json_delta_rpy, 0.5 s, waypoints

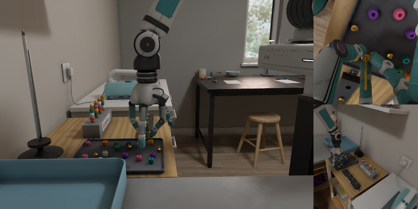R 562 3 65, 0 0 -100, 81 -58 0, 9, tips 0 -12 146, 89 -29 145, 8 10 146, -7 10 146, -94 -31 144. Base. Camera 632 669 313, -14 -96 -24, -99 15 -2

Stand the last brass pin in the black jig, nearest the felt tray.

{"arm": {"position": {"x": -0.9, "y": -115.6, "z": 15.6}, "rotation": {"roll": 0.2, "pitch": -0.1, "yaw": 24.5}, "grip": 0.00, "thumb": {"thumb_x": 0.0, "thumb_y": 9.8, "thumb_z": -5.9}, "index": {"index_x": 0.8, "index_y": -0.3, "index_z": -0.2}, "middle": {"middle_x": -5.7, "middle_y": -7.4, "middle_z": -5.1}, "ring": {"ring_x": 6.1, "ring_y": -7.9, "ring_z": -5.7}, "little": {"little_x": 0.1, "little_y": 0.0, "little_z": 0.1}}, "base": {"forward": -0.2, "left": 0.0, "turn_left": 0.0}}
